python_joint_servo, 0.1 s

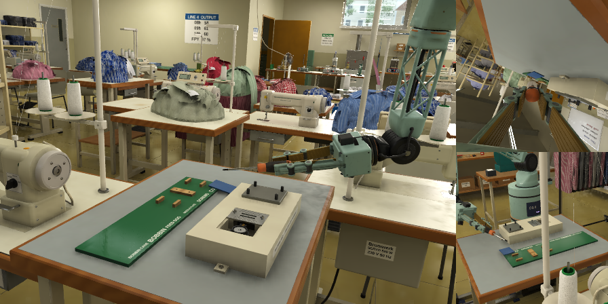R joints 67 56 116 90 76 -5, 598 -509 89, 91 34 -23, -39 90 -22, 32. Torso joints 153. Base. Camera 377 505 417, 35 -90 -28, -93 -38 5
arm.servo_j([1.175, 0.975, 2.023, 1.577, 1.332, -0.080])
arm.gripper.move(0.032)
torso.move(0.153)
base.move(0.000, 0.000, 0.000)

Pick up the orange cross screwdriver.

arm.servo_j([1.144, 0.918, 2.008, 1.416, 1.313, -0.238])
arm.gripper.move(0.000)
